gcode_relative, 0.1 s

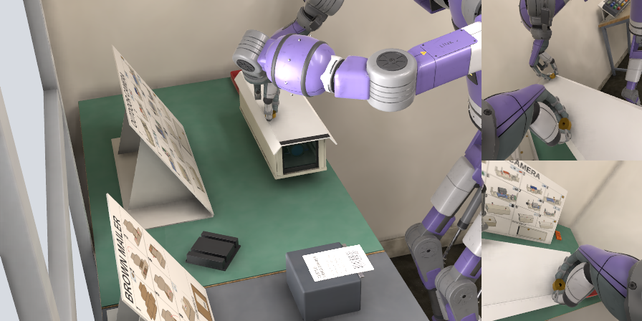R 436 -208 124, 0 1 -100, 82 -57 0, 21, tips 15 26 124, 24 62 125, 6 63 125, -10 40 66. L 527 -20 124, 0 0 -100, 37 93 0, 21, tips 15 -27 125, 24 -62 126, 7 -63 126, -10 -41 66. Base. Camera 907 1471 959, -17 -83 -53, -97 24 -6

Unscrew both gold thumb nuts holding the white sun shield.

T1 G91 G1 X0.3 Y-0.6 Z0.1 A0.0 B0.0 C7.8 S20.3
T1 M100 (thumb) 0.0 1.6 -0.4
T1 M100 (middle) 0.0 -1.5 0.1
T2 G91 G1 X0.0 Y0.0 Z0.0 A0.3 B0.0 C7.8 S3.0
T2 M100 (thumb) 0.1 -4.7 -1.1
T2 M100 (index) -0.5 2.2 -0.8
T2 M100 (middle) -0.1 2.2 -1.0
T2 M100 (ring) 0.0 0.0 -1.5
